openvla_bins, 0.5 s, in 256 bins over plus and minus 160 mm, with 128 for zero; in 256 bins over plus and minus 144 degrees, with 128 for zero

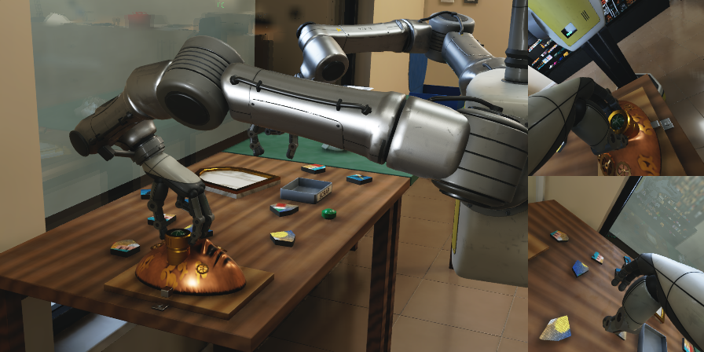R 22 -55 1609, -2 96 28, -90 -14 42, 58, tips 13 14 134, 26 88 135, 6 87 136, -11 43 72. L -154 105 1323, -3 96 28, -97 -10 24, 40, tips 14 -22 134, 26 -79 135, 6 -77 135, -11 -46 60. Base. Camera 1389, 2 -96 -28

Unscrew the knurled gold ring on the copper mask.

128 128 128 128 128 128 142 128 128 128 128 128 128 128 128 128 128 128 128 128 128 128 129 77 113 60 128 128 128 128 128 128 128 128 128 128 128 128 128 128 128
